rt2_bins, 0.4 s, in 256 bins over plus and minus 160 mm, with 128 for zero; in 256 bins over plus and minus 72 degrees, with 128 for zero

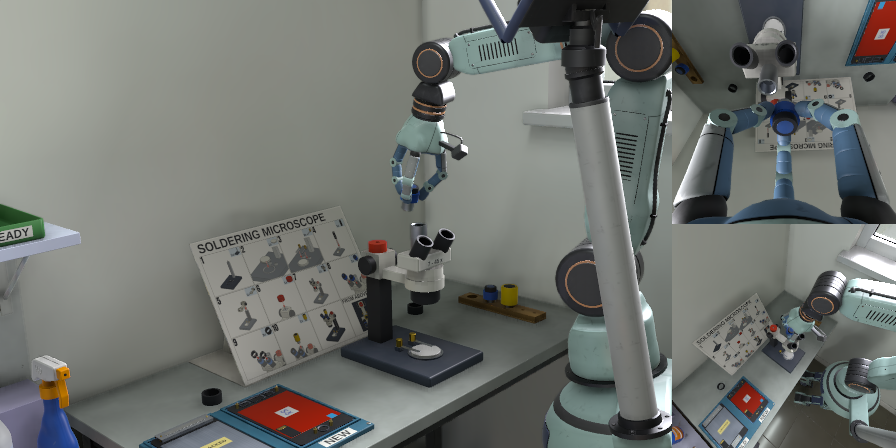R 310 -70 349, 25 -11 -96, 82 56 15, 27, tips 0 -21 147, 19 11 146, -19 11 146. Base. Camera -146 1405 673, 37 -90 -24, -93 -37 -4

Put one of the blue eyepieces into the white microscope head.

0 87 152 114 119 109 134 232 128 128 128 128 128 128 128 128 128 128 128 128
